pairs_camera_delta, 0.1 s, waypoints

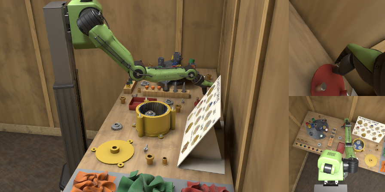R 384 18 1601, 22 91 34, 95 -27 12, 5, tips 15 32 125, 15 61 125, 7 44 74, -10 40 66. Base. Camera 782, -2 -90 -44

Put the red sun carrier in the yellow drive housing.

position x=+0 y=+0 z=+0 rotation rx=-0.1 ry=+0.2 rz=-0.1 grip=-1 thumb thumb_x=+0 thumb_y=-1 thumb_z=+0 index index_x=+1 index_y=-3 index_z=+0 middle middle_x=+0 middle_y=+0 middle_z=+1 ring ring_x=+0 ring_y=+0 ring_z=+0 | base forward=+0 left=+0 turn_left=-0.1
